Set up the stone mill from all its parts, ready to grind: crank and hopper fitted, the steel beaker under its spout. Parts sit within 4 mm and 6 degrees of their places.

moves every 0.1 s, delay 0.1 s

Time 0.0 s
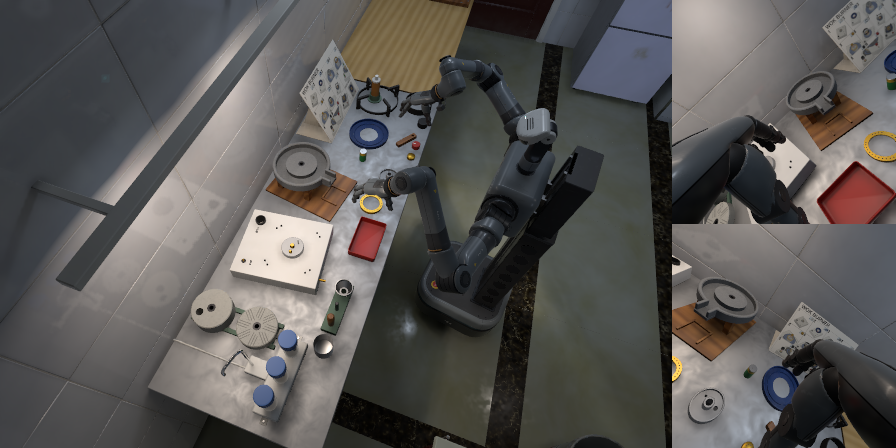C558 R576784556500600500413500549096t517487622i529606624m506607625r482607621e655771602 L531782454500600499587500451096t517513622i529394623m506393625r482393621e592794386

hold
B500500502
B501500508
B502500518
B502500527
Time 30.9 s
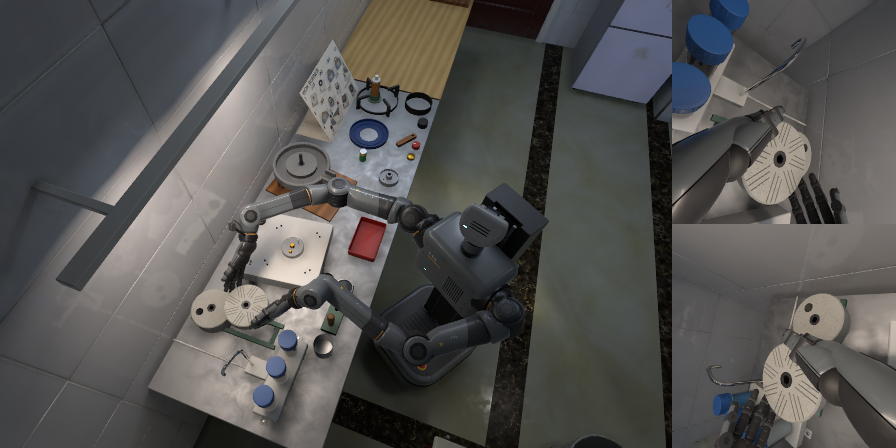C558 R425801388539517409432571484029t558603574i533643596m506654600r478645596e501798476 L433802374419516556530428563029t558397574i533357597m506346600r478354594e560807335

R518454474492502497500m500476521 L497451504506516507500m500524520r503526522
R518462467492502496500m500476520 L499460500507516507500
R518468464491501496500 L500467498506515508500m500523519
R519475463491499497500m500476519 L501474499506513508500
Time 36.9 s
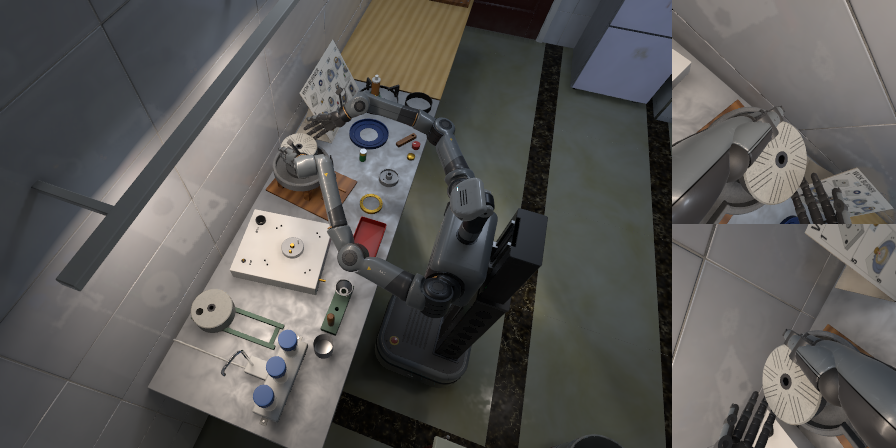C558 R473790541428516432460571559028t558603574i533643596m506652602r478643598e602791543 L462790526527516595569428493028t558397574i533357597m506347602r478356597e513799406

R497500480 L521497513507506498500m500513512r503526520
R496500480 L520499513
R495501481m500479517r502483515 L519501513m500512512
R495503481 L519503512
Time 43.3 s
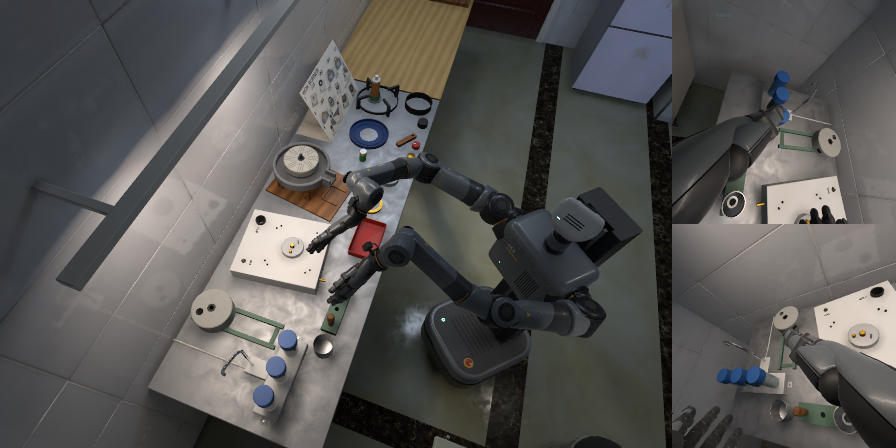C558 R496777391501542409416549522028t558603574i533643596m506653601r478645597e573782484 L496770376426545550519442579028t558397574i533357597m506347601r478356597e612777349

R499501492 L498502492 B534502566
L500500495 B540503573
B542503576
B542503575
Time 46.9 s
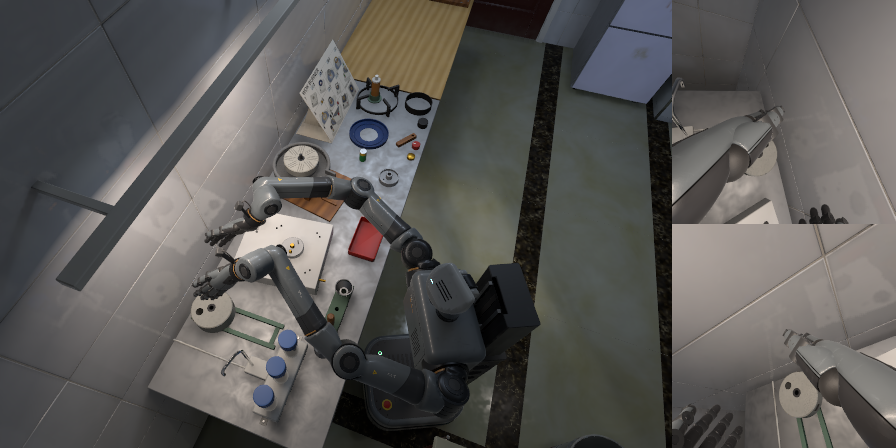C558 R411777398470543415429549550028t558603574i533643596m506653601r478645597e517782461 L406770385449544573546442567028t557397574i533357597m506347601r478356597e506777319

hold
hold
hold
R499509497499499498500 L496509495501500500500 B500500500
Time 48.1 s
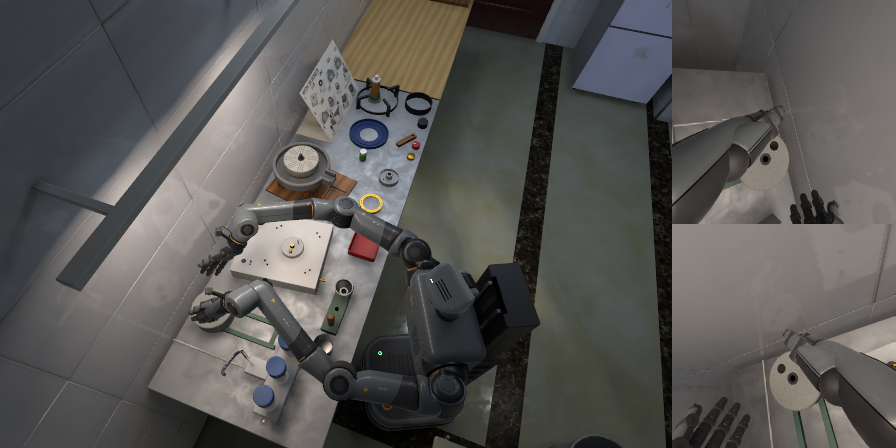C558 R396813389488539409436568537028t558603574i533643596m506653601r478645597e502797445 L394808376453539580543432559028t558397574i533357597m506347601r478356597e502799308

R486527496498499497500 L498540499
R492515499 L501528500501500500500
R497508500 L502520501
L501510500
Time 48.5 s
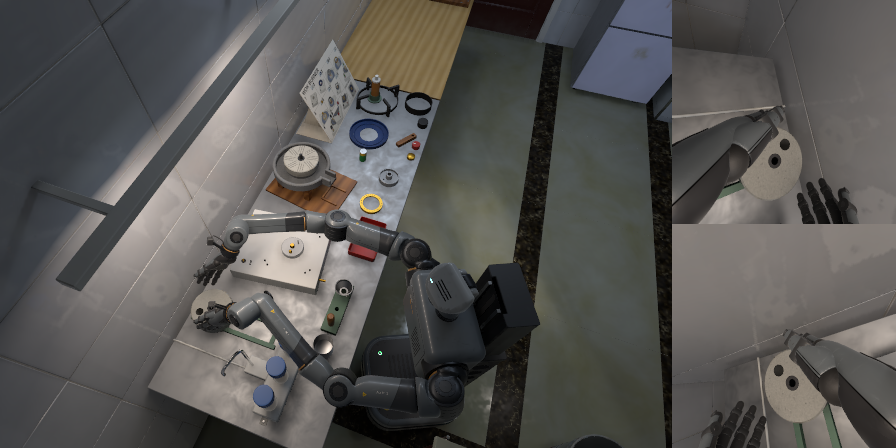C558 R392822388490537408438570535028t558603574i533643596m506653601r478645597e499801439 L394822376454537581543430557028t558397574i533357597m506347601r478356597e503807306

R500501500
R500500500
hold
hold
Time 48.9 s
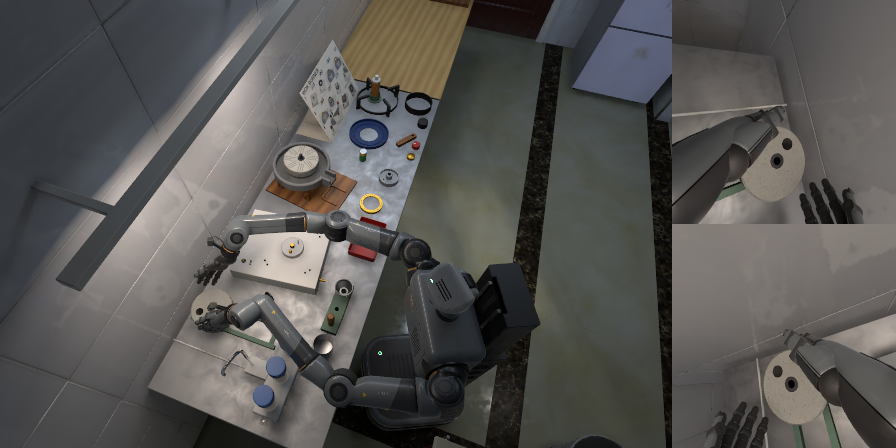C558 R392822388490537408438570535028t558603574i533643596m506653601r478645597e499801439 L394823376454537581543430557028t558397574i533357597m506347601r478356597e503808306

L500500500
hold
R501499500
hold
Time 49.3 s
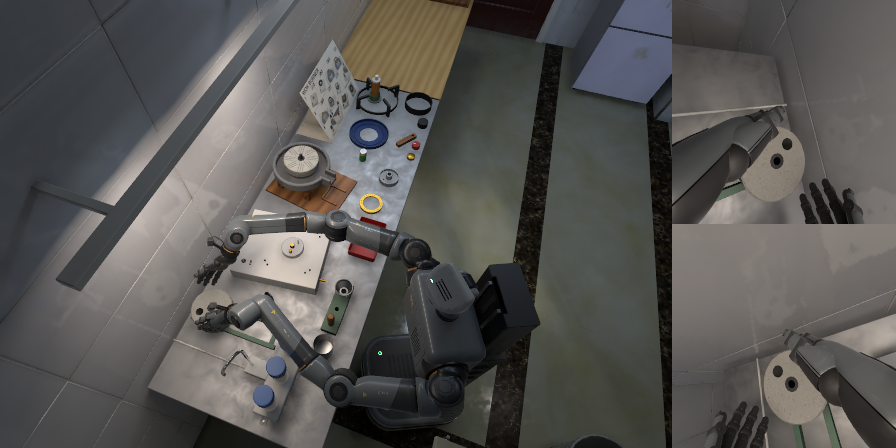C558 R392822388490538408438570535028t558603574i533643596m506653601r478645597e499801439 L394823376454537581543430557028t558397574i533357597m506347601r478356597e503808306

R500499500
hold
hold
R500509500 L500508500
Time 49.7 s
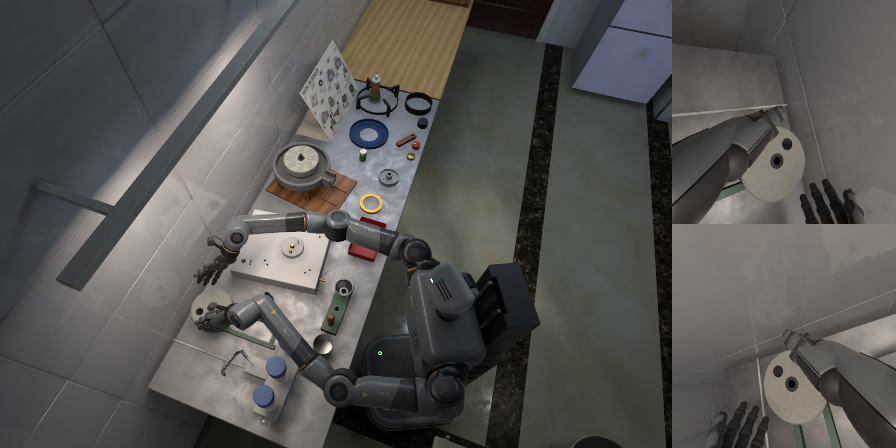C558 R392822388490538408438570535028t558603574i533643596m506653601r478645597e499801439 L394823376454537581543430557028t558397574i533357597m506347601r478356597e503808306

R499519501 L500517500500501500500
R499525501 L500524500
R499526500500499499500 L499525501
R501519496499499499500 L499519503501500500500
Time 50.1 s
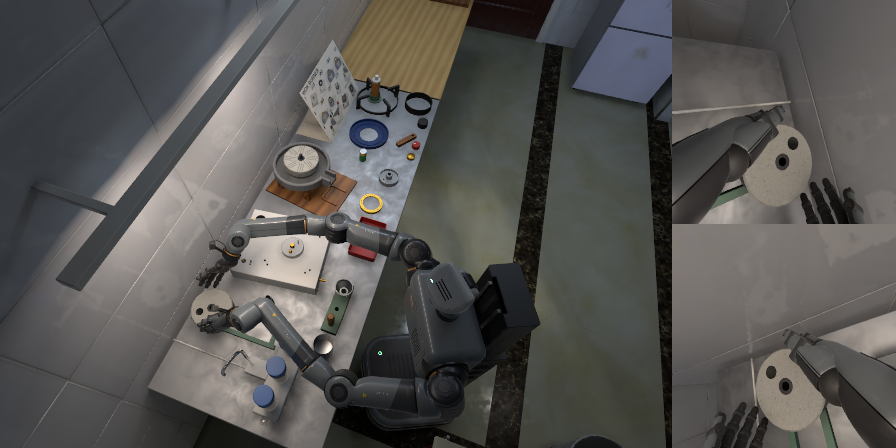C558 R391831389491538408438570535028t558603574i533643596m506653601r478645597e499805438 L394832376455537581543430557028t558397574i533357597m506347601r478356597e504812307

R502511494497499499500 L500511505503501500500
R503503492495499499500 L500504508505501500500
R503500491495499499500 L500500509506501501500m500501502
R503499488494498499500 L499498512506502501500m500501502
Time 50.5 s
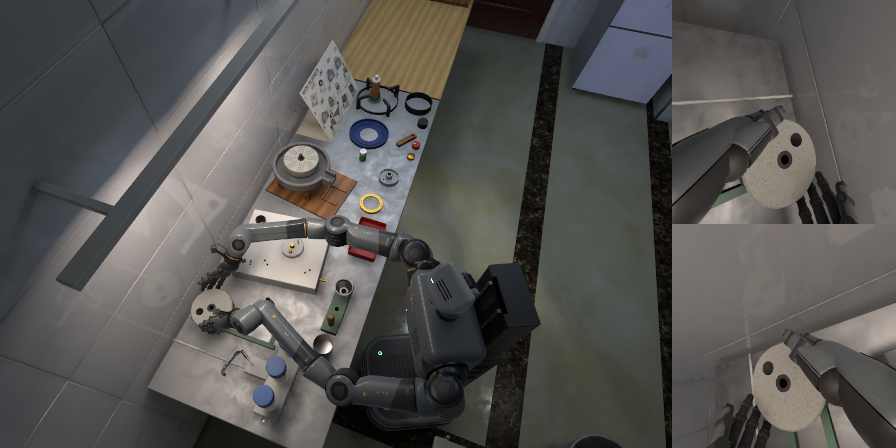C558 R392834387492534406438572531030t558603574i533643596m506656597r478648593e499807438 L393834378455533583544427553030t558397574i533357596m506344597r478352593e504814308

R503499485493497498500m500497504r500496505 L499498515507503501500m500502503r500504505
R504499483492497498500i500499502m500496505r501494507 L499498517508503501500m500504505r501506507
R504499481492496497500m500494508 L499499518509504502500m500507509
R503500482492496497500i500497504r501492510 L500500518m500509512r501510513
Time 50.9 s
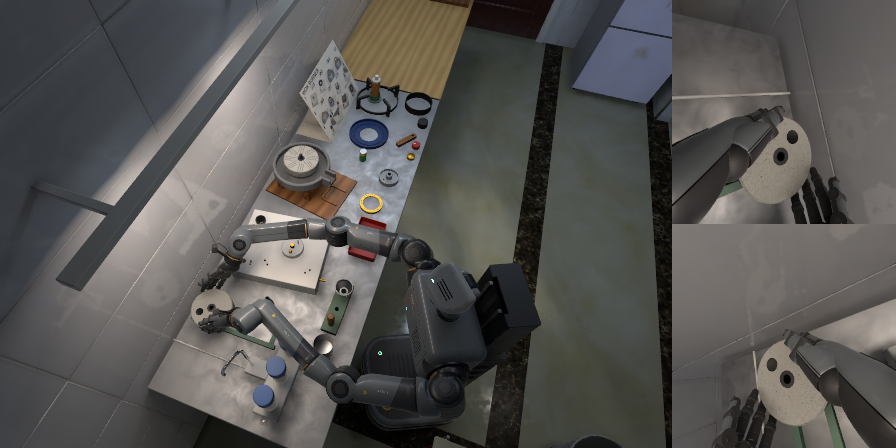C558 R393833385492530405438573528034t558603574i534646592m506661590r477652586e499808437 L393833379454530584544426551034t558397574i534353592m506339591r477348586e504813310

R503501483i500497504m500491513 L500500517m500511515r501509511
Rm500489515r501490514 L500500517508505502500i499505506m500512516r501510513
Ri500498503m500487517r502488516 Li499506507r501511514
R503502484m500487518r502486518 Li499506507m500513516r502513516
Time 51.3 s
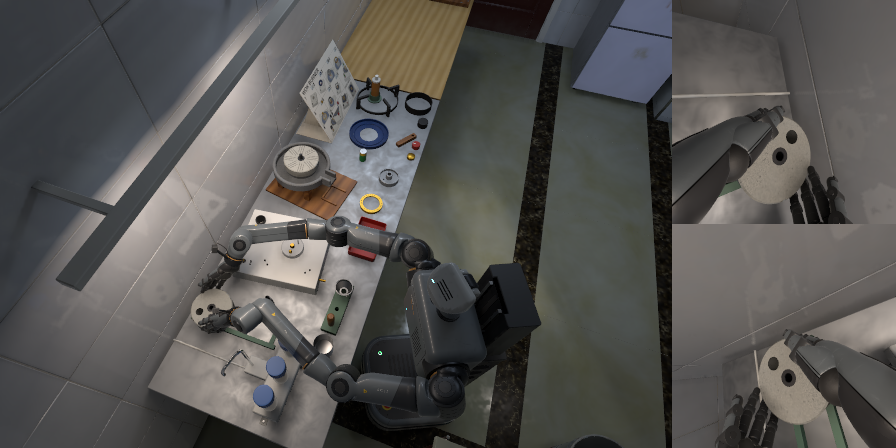C558 R392833385491530405438573529033t558603574i533644595m506662589r477653585e500808438 L392833379453531583543426552034t558397574i534354592m506339591r477348586e504813310

R504501480i500497503m500485519r502485518 L500500521i499506507r502514517
R505501476m500483520r502484519 L500499525i499506507m500515518r502514517
R505501474i500497503m500482522r502483521 L500499527i499506508r502515518
R506500473i500499501m500481522r502482521 L501499527i499507508m500517520r502517520
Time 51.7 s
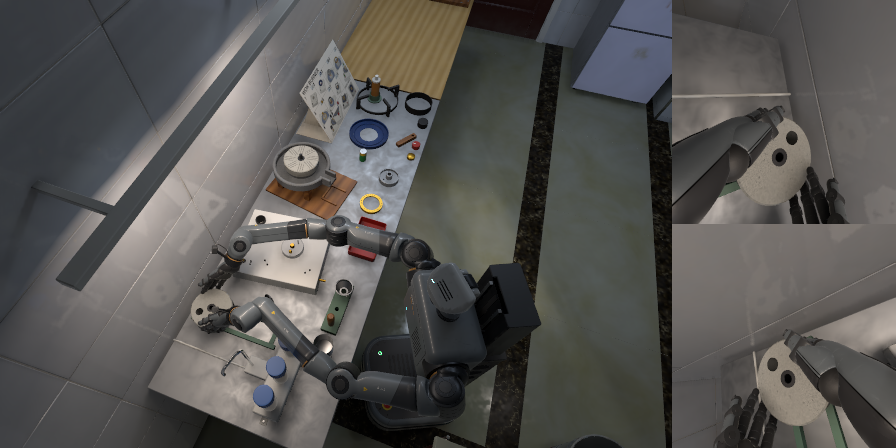C558 R392833385490532406439573531032t558603574i533642598m506661590r477652586e500808438 L391834380452533581542427554034t558397574i534354592m506340591r477348586e504811313

R506498474i500499500m500479523r502480522 L502497526i499508509m500519521r502518521
R506496475i500499500m500478524r502480523 L502495524i499509510m500520522r502520523
R506492476i500499499m500477525r503478524 L503491523i499509510m500521523r502521523
R506488477i500500498m500476525r503477524 L505487523m500522522r503522523e498501496
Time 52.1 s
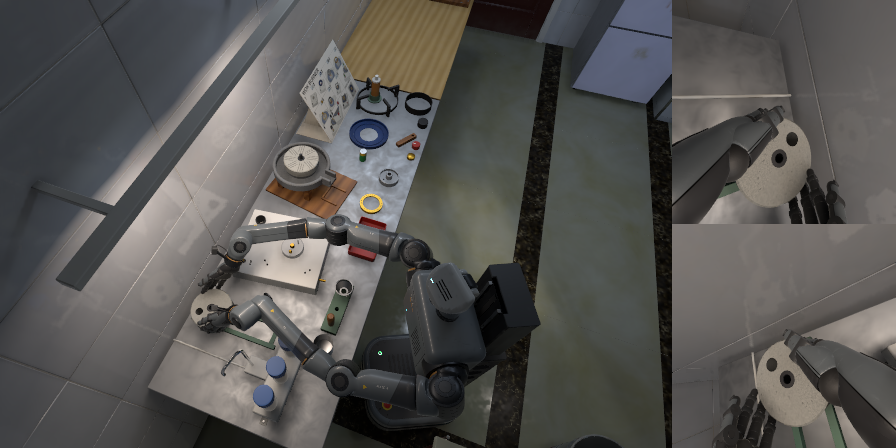C558 R392833385490533406439573532031t558603574i533641599m506660592r477651588e500807439 L391834379452534581541427555032t558397574i534355594m506341593r477349587e504811313

R507483477i500501497m500475525 L506481522i499509510m500523523r503523524
R509477477i500502496m500475525r503476524 L509475522i499509510m500523523r503524524
R512471476i500503494m500473526r503475524 L512471522i499505505m500524523r503525525
R514466475i501504493m500472527r503474525 L514468521i500501501m500525524r503526526
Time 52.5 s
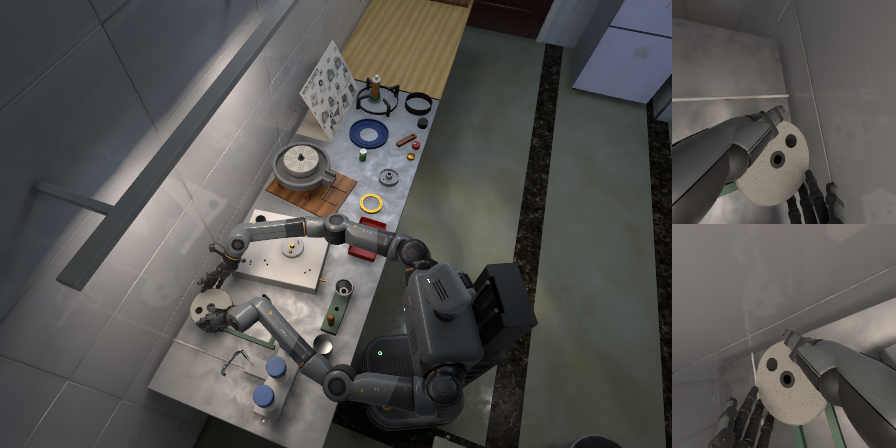C558 R392830386490532406442575531031t558603574i533641599m506659593r477650589e500806440 L391830379454533582541426553028t558397574i533363603m506342595r477350589e503810309

R515465475490493501500i500503495m500471527r503473526 L515466519511507504500i500496496m500526524r503527526
R514465476489493501500i500501500m500470527r503471526 L514465518512507504500i501494494m500527525r503528526
R514464477486493501500i500498503m500469527r503470526 L515464517513507505500i501495494m500528525r503528526
R513471486486494499500i500498503m500483513r503472521 L512474501512505503500m500498499r501508507
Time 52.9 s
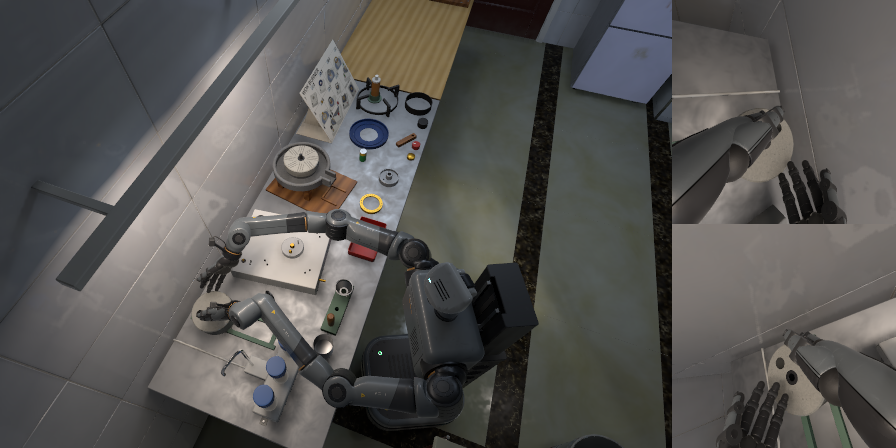C558 R397817382494525403440577523019t558603574i533644595m506633619r480626613e500803441 L397817384458524587547423544018t558397574i533359598m506367619r480375613e503809306

R506479500489496498500i500499501m500511492r499510493 L507479486511503502500m500486490r499489492
R504480503490496498500m500519486r498522482 L505480487511503501500m500484487r498485488
R506480507490497498500m500516487r498521484 L507480491510504501500m500490491r499488489e501505480
R507479509490497498500m500510491r499512489 L510479493510504502500m500494493r499491492
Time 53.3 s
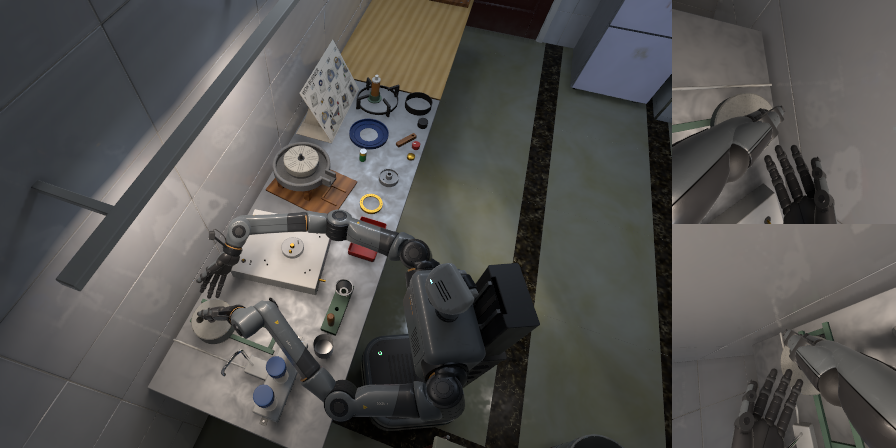C558 R399807382500511401442581509025t558603574i533643597m506646609r479639602e501803441 L400808378461510592550419530026t558397574i533358596m506352607r479362603e504813296

R506481508491497497500m500507493r499505495 L509481491509503501500m500495495r499494494
R504484505491498497500 L506484490508503501500
R503487504492498498500r500502497 L505488491508502501500
R503490505494498498500r500501498 L505490493507502500500
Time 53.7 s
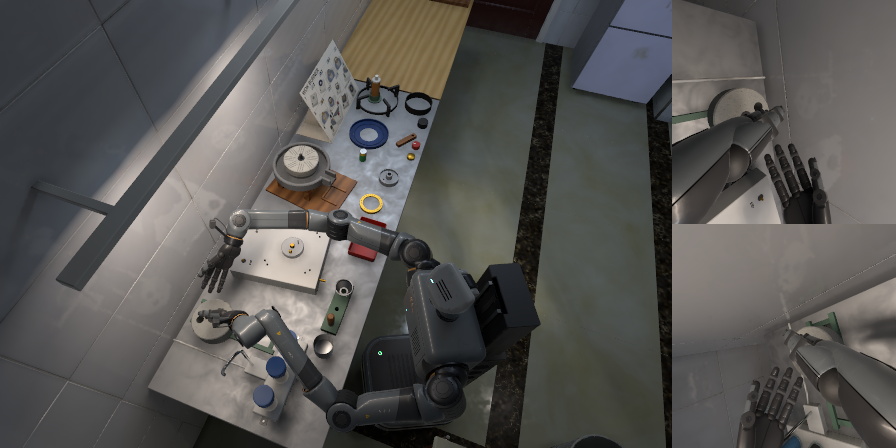C558 R402800385503498400445583496028t558603574i533643597m506653602r478642600e500803441 L403800375464497593552417518028t558397574i533358596m506347602r478358600e505816291

R502492504496499499500r500502497 L504492495505502500500m500499499r500501500
R501495502497500499500 L502494497m500500499
R501498501 L501497498501500500500r500497496
Lm500501500
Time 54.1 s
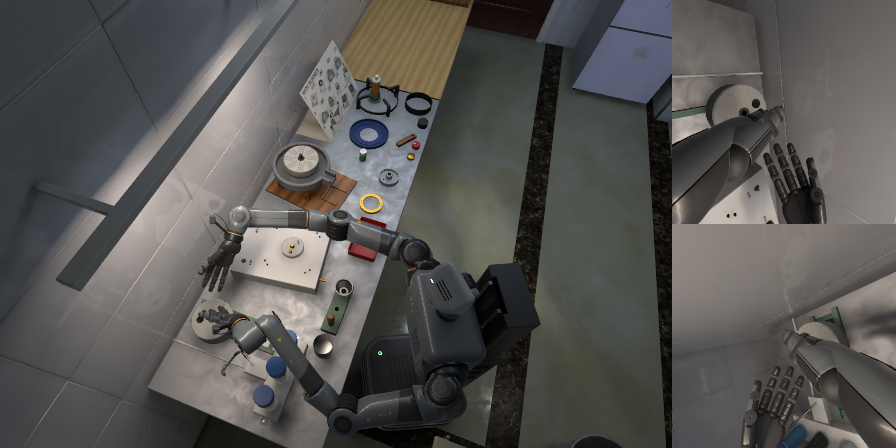C558 R402797386504493400447584492028t558603574i533643597m506653602r478642601e500803441 L405797373466493594553416513028t557397574i533358596m506347601r479361604e505817289

hold
R500499500 L500500500
hold
R498502500503500501500 L499502499497499500500
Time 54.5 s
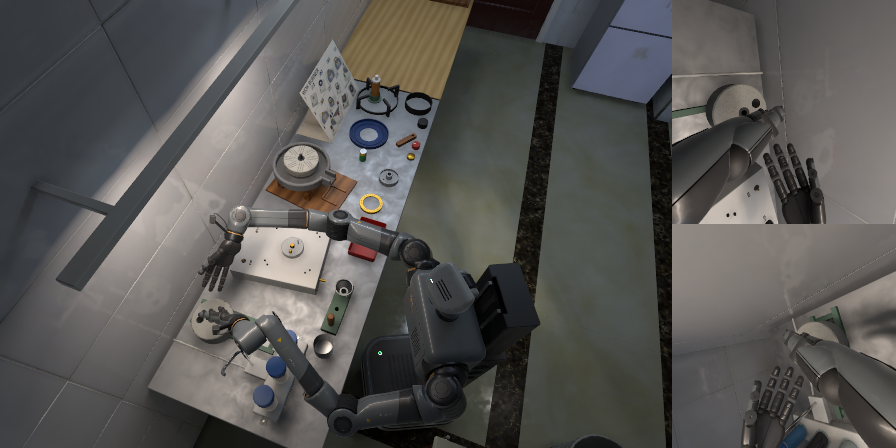C558 R402797386504493400447584492028t558603574i533643597m506653602r478642601e500803441 L404797373466493594552416513028t557397574i533358596m506348601r479359601e505817289

R496504501505501502500 L497504498493498499500
R494506501508502502500 L495507497489497499500
R492509502511502503500 L493509496486496498500
R490509502512503503500 L492510495484495498500
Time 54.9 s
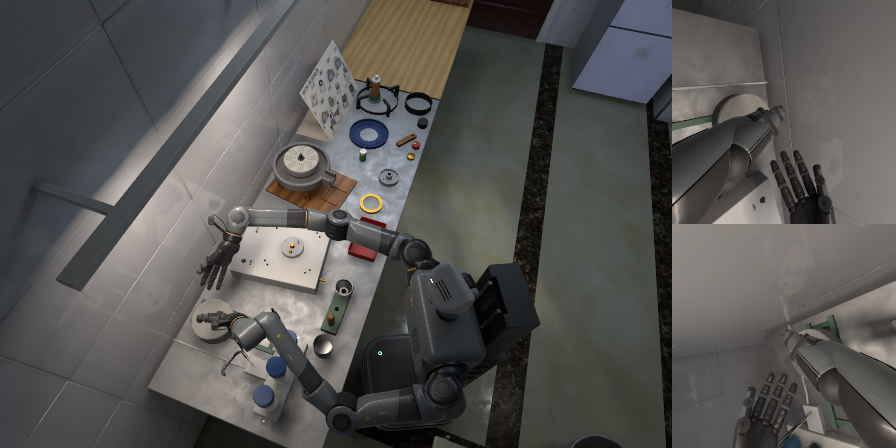C558 R400800387502505400443582503028t558603574i533643597m506653602r478642601e499801440 L402801372462508592550418528028t557397574i533358596m506348601r479359601e504813291

R489510502513503504500 L492511495482495498500
R489512502514503504500 L492513496482495497500
R489515502514504504500 L491516496482494497500
R490521502514504504500 L492522496483494498500
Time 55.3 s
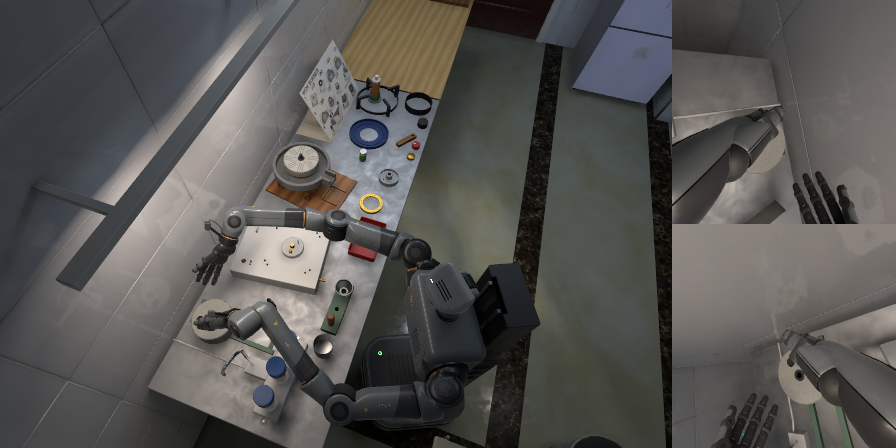C558 R394806388496525403439576522028t558603574i533643597m506653602r478642601e498797437 L398808369456533583543427553028t557397574i533358596m506348601r479359601e502805297

R491527501513503504500 L493527497485495498500
R493528500508502503500 L495530498489496499500
R497527500504501501500 L497530499494498499500e502506504
R499521500502501500500 L498524499e501506500
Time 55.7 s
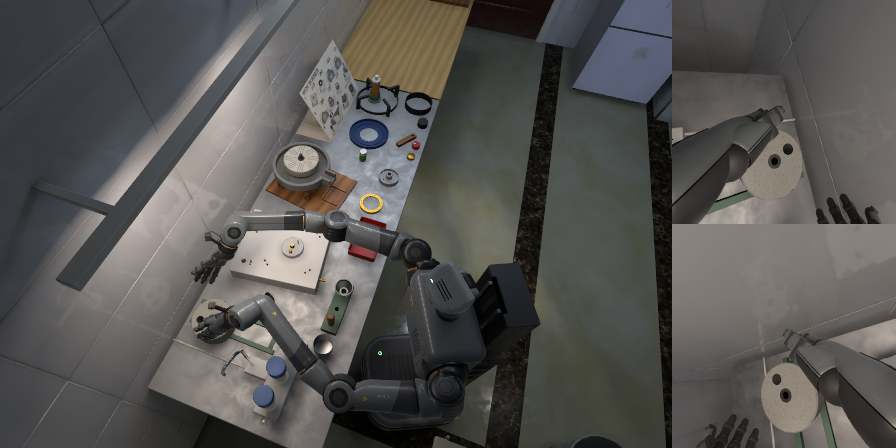C558 R391819389492537407437570533028t558603574i533643597m506653602r478642601e498799437 L395821368452548574538436566028t558397574i533358596m506348601r479359601e502805302

R499513500 L500516499499499500500
R500507500501500500500 L501508500
hold
hold
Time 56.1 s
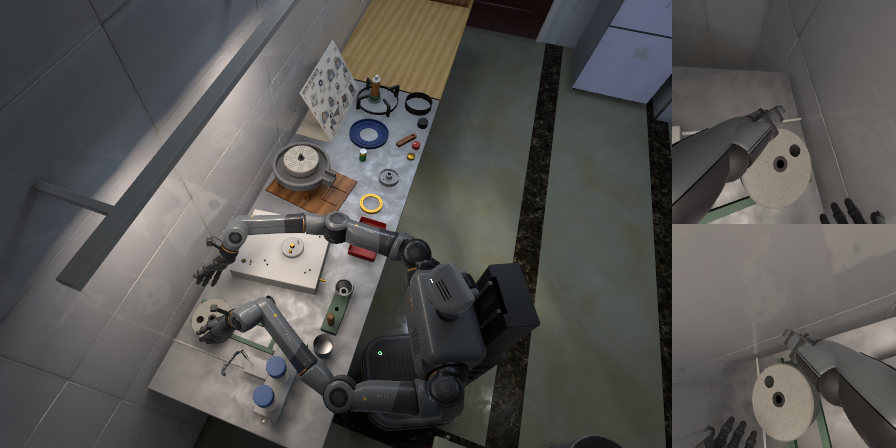C558 R391823389492538408437570534028t558603574i533643597m506653602r478642601e498801437 L395826368452548573538436567028t558397574i533358596m506348601r479359601e502807302

hold
hold
R501510500500501500500 L500510500
R502520500 L500521499
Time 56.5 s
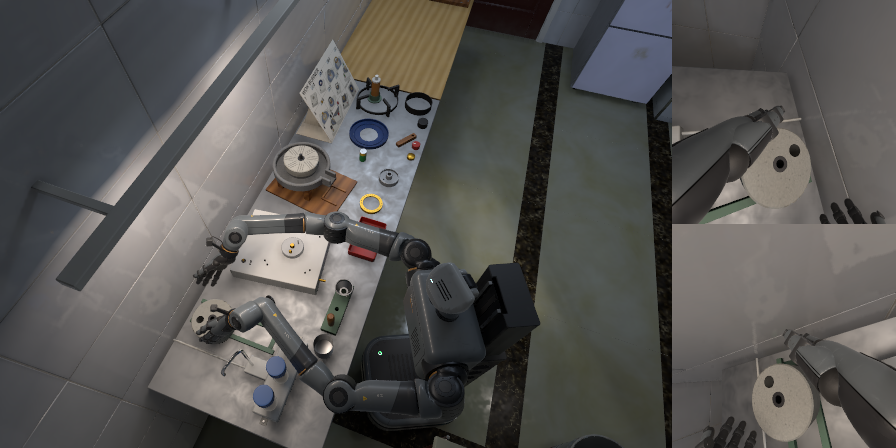C558 R391824389491538408437569535028t558603574i533643597m506653602r478642601e499802438 L395827368452548573538436567028t558397574i533358596m506348601r478359601e502808302

R502526500499501500500 L500527500
R501525500 L499524501
R501517500499500500500 L499515505502501501500
R500507500498499500500 L499505511505502501500
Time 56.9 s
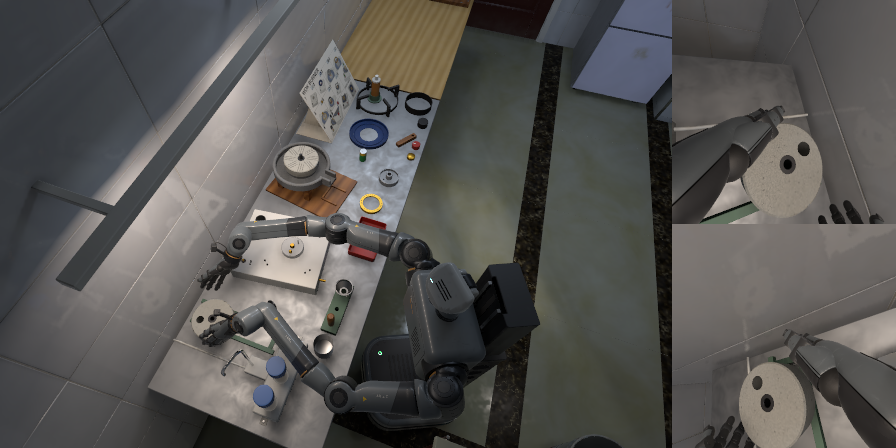C558 R391834389490537408437570534028t558603574i533643597m506653602r478642601e500807439 L395837369452547574539436566028t558397574i533358596m506348601r478358600e503813302

R500501501498499500500 L499500514506502501500r500498497
R500500502498499499500 L499498518507502501500m500501502r500500499
R500500502498499499500 L498498522509503502500m500501502
R499500503498500500500 L498498525509504502500r500504504
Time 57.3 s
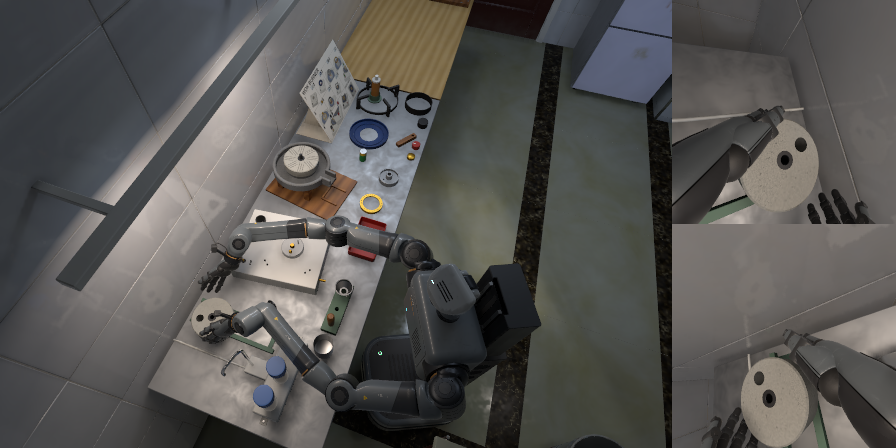C558 R392834388493534406437571531028t558603574i533643597m506653602r478642601e499808438 L394836372452541578541432561030t558397574i533357596m506345598r478354595e504813305

R500500502497500499500 L498498524510504502500i500500501m500503504r500504504
R502499498496499499500 L499498522510503502500r501504504
R502499491496499499500 L499498518509503502500r500502501
R503499484495498499500m500501499 L499498516510503501500r501505504
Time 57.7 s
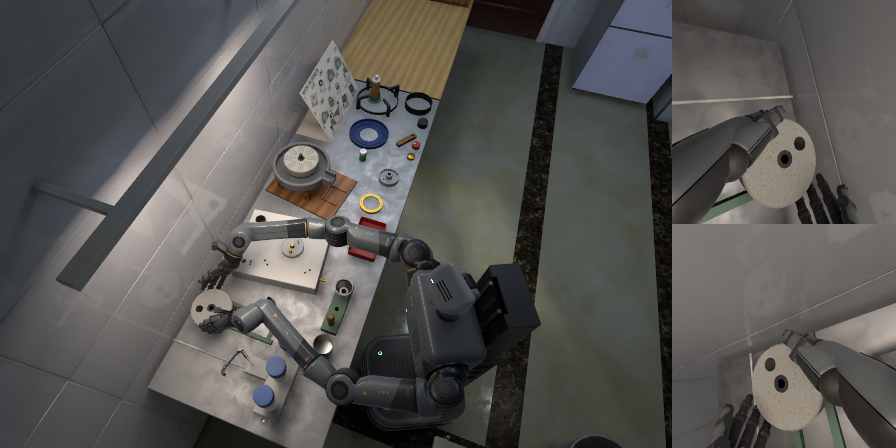C558 R392833389492531405438573529029t558603574i533643597m506655599r478646596e500808438 L393834378454534582544428554031t558397574i533356596m506344597r478353593e504813308

R504499479494497498500r500499500 L500498517510503501500r501505504
R504499476493497498500 L500499517510504501500m500507508r501506505
R504500478493496498500m500495506r500497503 Li500503504m500508510r501506505
R504501480i500498503m500493509r501495506 L501499515509504501500i499505505m500510514r501508509
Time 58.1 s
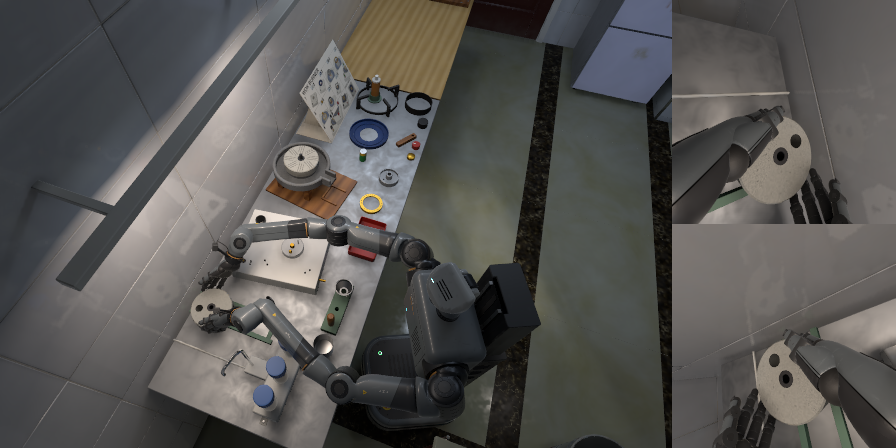C558 R393833387492530405438573528033t558603574i534644594m506660591r477651588e500808438 L393834380454531583544427552034t558397574i534353591m506339591r477349586e504813309

R503501481r501494508 Li499506507m500513517r501510512
R503501482i500497503m500490513r501492510 L502500514508504501500m500515519
Ri500499501m500488515r501491511 Li499505506m500515518r501510513
Rm500486517r501490512 Li499505506m500516518r501510513
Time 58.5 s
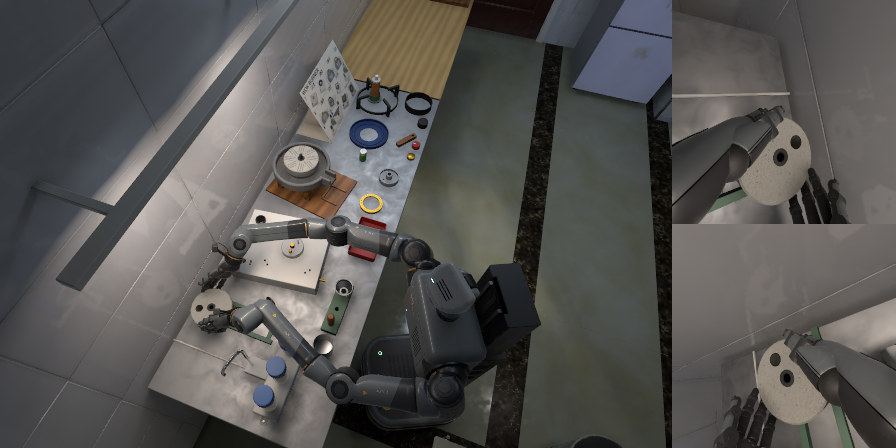C558 R393833386491531405438573529032t558603574i533643596m506660591r477651587e500808438 L392834379453530583544426552033t558397574i534355593m506341593r477350587e504813309

R504501482i500498502m500485517r501490512 Li499505506m500517518r501511514
Rm500484518r501490512 Li499505506m500517518r501511514
Rm500483519r501490511 L502498517i499506506m500519519r501512514
R505500482m500482519r501490511 L503498519i499506506m500519519r501512514
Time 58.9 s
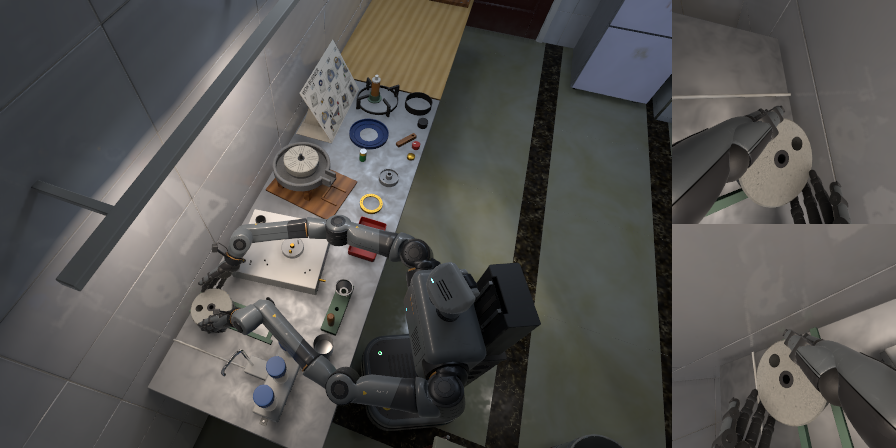C558 R392833386491531405438573530031t558603574i533642597m506659593r477651589e500808438 L392834378453531583543426552031t558397574i533357595m506343596r478351590e504813309

Rm500482520 L503498519m500520520r501512515
R505500481m500480521r501489511 Li499506506m500520520r502512515
Rm500479522r501488513 Li499506506m500520520r502513515
Ri500500501m500478523r502487514 Li499506507m500519518
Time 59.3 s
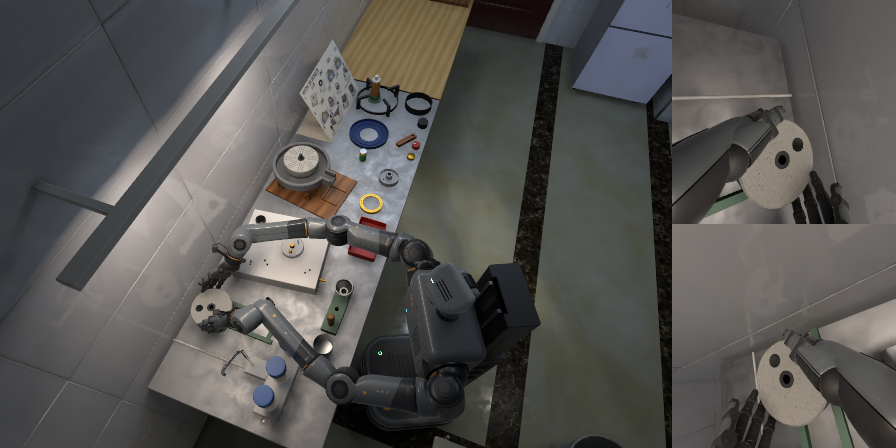C558 R392833386491531405438573530031t558603574i533642597m506659593r477650588e500808439 L392834378453532582543427553029t558397574i533358597m506344598r478352592e504813309

Rm500477524r502485516 Lm500520519r502515516
Ri500500499m500476524r502486516 Lm500521520r502515516
Rm500475525r502485517 Li500504504r502516516
Ri500501498m500474525r502485517 Li500503503m500522520r502517517
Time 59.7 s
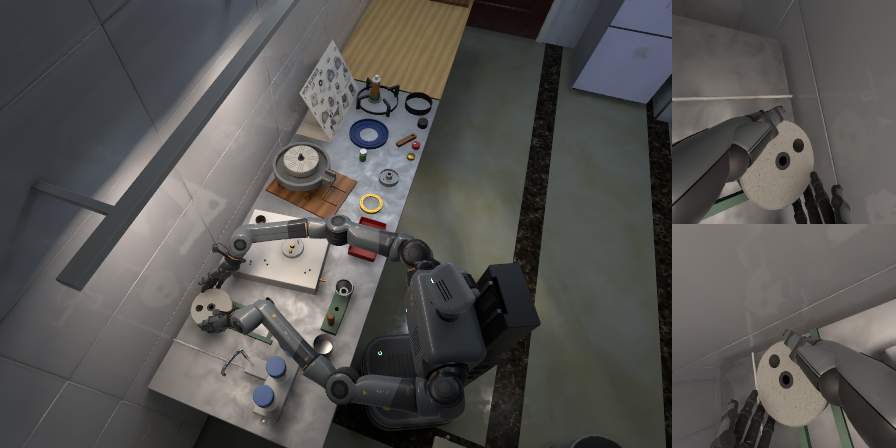C558 R392833387491531405438573530030t558603574i533640600m506658594r478649589e500808439 L392834378452532582542427553028t558397574i533359598m506345599r478353594e504813308

Ri500502496m500474525r502484518 Li500502503r502518518
R505499479i500503495m500472526 Lm500522520
Ri500504494m500472526r502484518 Li500502502m500523520r502519518
Ri501504493m500473524 Li499505505r502518518
